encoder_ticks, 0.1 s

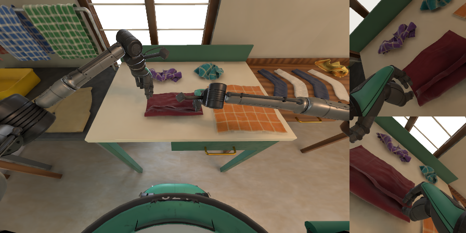R joints 79 49 -93 120 32 -73 82, 485 -104 875, 6 0 -100, 100 0 6, 7, tips 15 36 125, 23 58 126, 6 58 125, -10 40 66, -22 39 59. L joints 69 34 -60 94 59 -97 49, 512 120 930, -42 0 -91, -91 0 42, 12, tips 15 -34 124, 24 -61 126, 6 -60 126, -10 -41 66, -21 -39 60. Torso joints 260. Base. Head 0 48. Camera 124 0 1303, 58 0 -81, 0 -100 0
2950,2601,993,3414,2412,1214,2982,7,15,36,125,23,58,126,6,58,125,-10,40,66,-22,39,59,2836,2438,1370,3116,2717,943,2606,12,15,-34,124,24,-61,126,6,-60,126,-10,-41,66,-21,-39,60,260,0,0,2048,2049,2595

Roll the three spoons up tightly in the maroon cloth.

2947,2601,991,3414,2408,1216,2984,7,15,36,125,23,57,126,6,58,125,-10,40,66,-21,39,59,2836,2438,1370,3116,2717,943,2606,13,15,-33,125,24,-61,126,6,-60,126,-10,-41,66,-21,-39,60,260,0,0,2048,2048,2595
